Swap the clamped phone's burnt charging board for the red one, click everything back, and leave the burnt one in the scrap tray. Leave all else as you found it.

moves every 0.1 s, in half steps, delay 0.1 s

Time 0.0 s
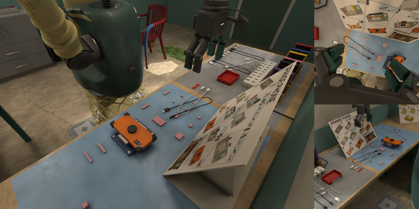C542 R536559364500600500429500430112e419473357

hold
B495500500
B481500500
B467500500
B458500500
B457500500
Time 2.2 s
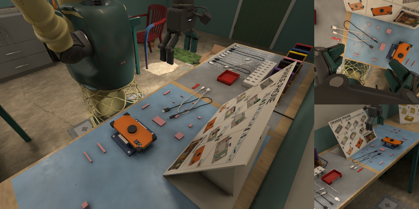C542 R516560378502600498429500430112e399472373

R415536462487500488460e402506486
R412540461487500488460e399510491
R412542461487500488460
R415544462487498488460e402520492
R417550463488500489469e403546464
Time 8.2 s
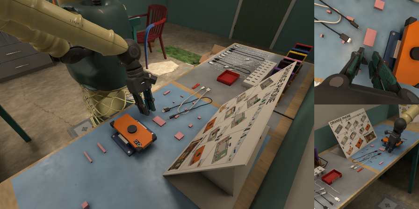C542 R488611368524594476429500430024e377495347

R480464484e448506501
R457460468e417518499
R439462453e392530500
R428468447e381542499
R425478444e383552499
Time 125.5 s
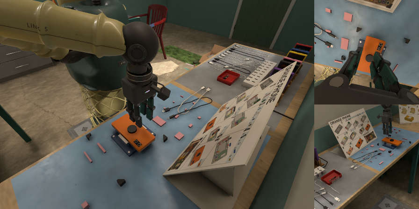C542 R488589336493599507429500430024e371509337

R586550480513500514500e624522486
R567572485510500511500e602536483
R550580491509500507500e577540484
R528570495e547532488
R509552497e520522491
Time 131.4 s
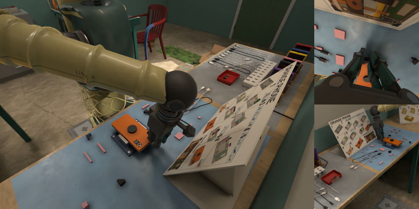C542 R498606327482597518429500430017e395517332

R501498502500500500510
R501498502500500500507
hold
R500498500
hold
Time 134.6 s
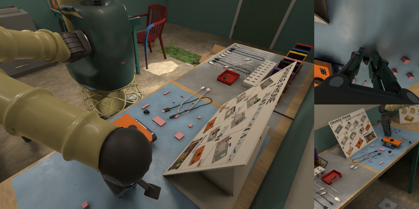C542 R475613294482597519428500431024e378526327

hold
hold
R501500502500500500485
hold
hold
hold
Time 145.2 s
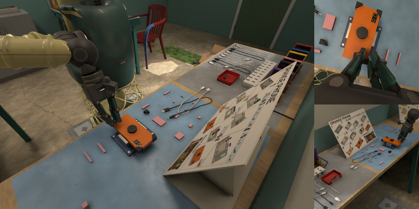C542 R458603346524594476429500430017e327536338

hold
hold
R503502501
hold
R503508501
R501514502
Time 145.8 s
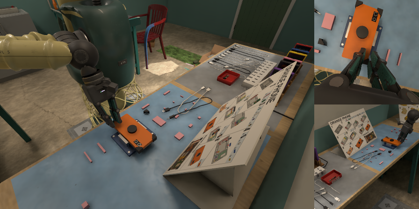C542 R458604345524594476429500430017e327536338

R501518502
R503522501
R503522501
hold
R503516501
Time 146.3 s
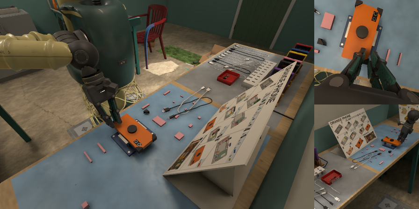C542 R458605345524594475429500430017e327536338

R503508501
R503502501
R503498501
hold
hold
R503498501499500498510
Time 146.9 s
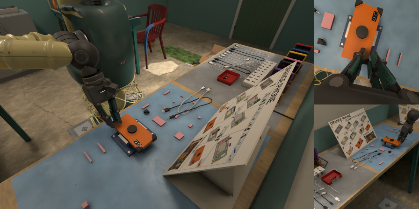C542 R458605345524594476429500430017e327536338

R503498501500500500507
hold
hold
hold
hold
R501492502e493508498
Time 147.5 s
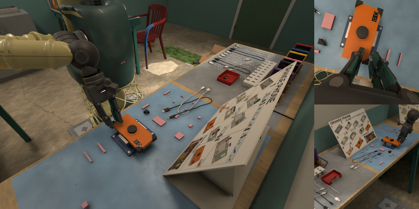C542 R458604345524594476429500430024e328536338

R503484503
R512478509
R526476519
R547484537
R566498549
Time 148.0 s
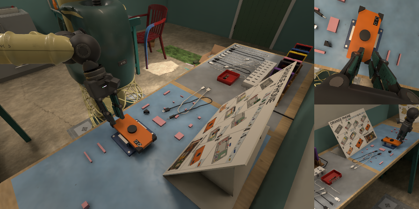C542 R461600347524594476429500430024e331532338

R577512556e606434488
R577520558e611446489
R570526554e608456494
R564526550e598466495
R549524538
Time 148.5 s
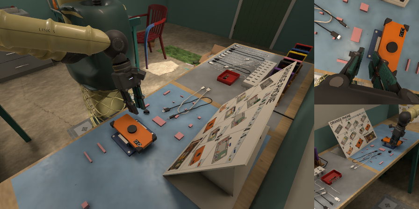C542 R480603362523594475429499430024e359515336

R531520523
R515510512
hold
hold
R500500500
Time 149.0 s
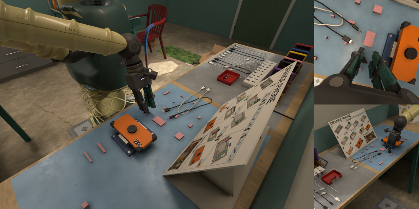C542 R488607368523594476429500430024e372511336

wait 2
R500500500
hold
R500500500
hold
R500500500
hold
R500504500
R498510501
R498512501
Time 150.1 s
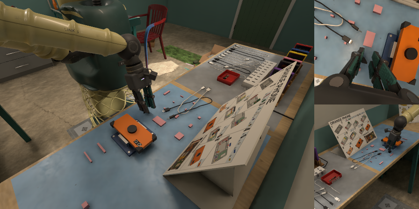C542 R488608368524594476429500430024e371512336

R500512500
R501512502
R501510502
R500506500
hold
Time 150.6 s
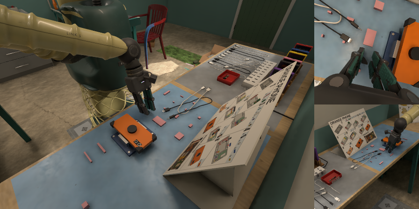C542 R488611368524594476429500430024e373512335

hold
hold
R501500502500500500485
hold
hold
hold
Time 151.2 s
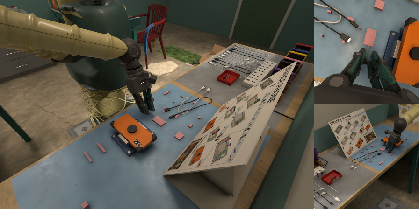C542 R488611368524594476429500430017e373512335

R500496500
R500492500
R494482496
R484470491e463504502
R468456481e436512503
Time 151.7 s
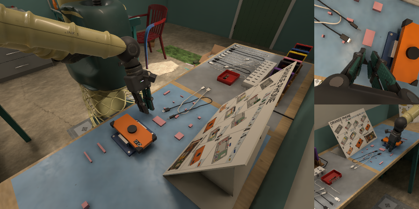C542 R487609367524594476429500430017e371512335

R451448468e412516510
R440450462e402524511
R436466461e403536508
R448490467e427538504
R470516481
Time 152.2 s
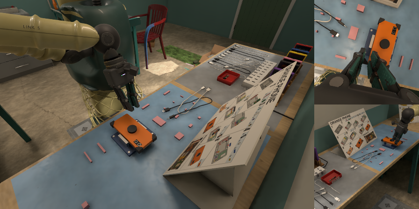C542 R472597358525594476429501430017e347519337

R489522493
R497512499
hold
hold
hold
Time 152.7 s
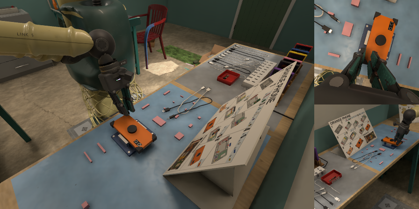C542 R469600356524594476429500430017e343523337

R501506502
R499514503
R501516502
R500516500
R500512500
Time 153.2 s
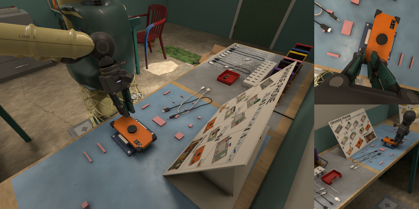C542 R469603356524594476429500430017e343523337

R500506500
R500504500
hold
hold
R500508500
R500514500
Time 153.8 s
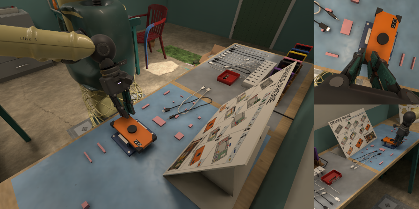C542 R469604356524594476429500430017e343524336

R500520500500502500500
R500522500
R500524500
R500522500
R500516500
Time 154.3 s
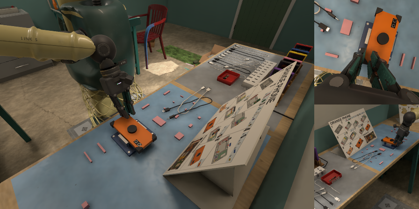C542 R469604356524594475429500430017e344523336

R500508500
R500504500
R500500500500500500500
R500498500e499506496
hold
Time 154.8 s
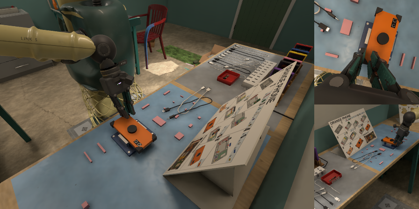C542 R469604356524594476428500430017e344523336

hold
hold
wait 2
R500498500500500500510
R500498500500500500507
hold
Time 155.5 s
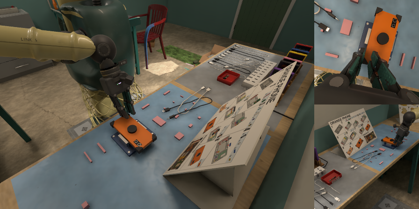C542 R469604356524594476428500430026e344524336

hold
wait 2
R500494500
R500484500
R499472503
R498460505501500502540
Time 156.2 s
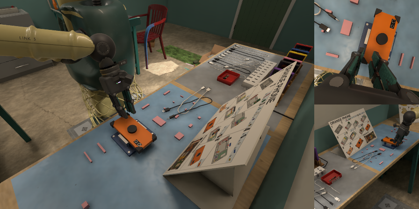C542 R469603356524594476428500430024e343523336

R491444512506500506540
R485430518510500511540e490480514
R477424525516500516540
R472426529520500521540
R471432531521500522532
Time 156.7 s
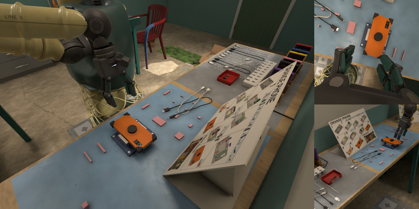C542 R465587360517597483428500430081e340518340

R471440533520500521500e506480511
R476456528517500517500
R483472519513500512500
R493488509507500508500
hold
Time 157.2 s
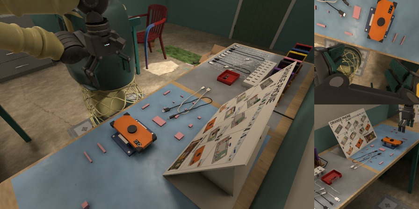C542 R458572367502600499429500430112e340513343

R500500500
hold
hold
hold
hold
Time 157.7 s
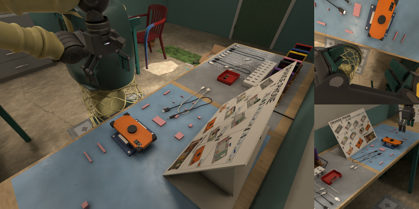C542 R458572367500600500429500430112e341513343

hold
hold
hold
hold
hold
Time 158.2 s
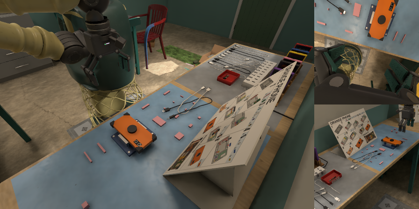C542 R458572367500600500429500430112e341513343

done
